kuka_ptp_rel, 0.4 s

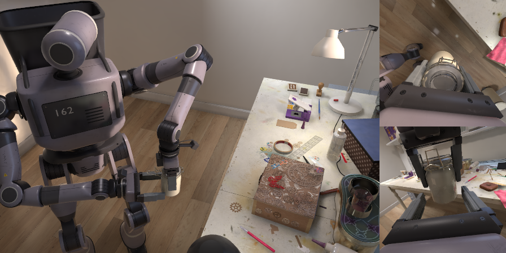R joints 41 7 -75 87 -121 8 -17, 408 202 123, 27 96 -8, 96 -27 -1, 88. L joints -51 142 38 110 -67 59 126, 421 239 153, 1 0 -100, 96 -27 1, 72. Torso joints 341. Camera 1210 -53 995, -73 34 -59, 42 91 0

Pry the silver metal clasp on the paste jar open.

R: PTP_REL {A1 7.31, A2 -6.04, A3 -8.96, A4 -10.32, A5 5.84, A6 -9.13, A7 1.68}
L: PTP_REL {A1 -0.01, A2 0.05, A3 0.02, A4 -0.04, A5 0.03, A6 0.03, A7 0.01}
L: GRIP(61.6)
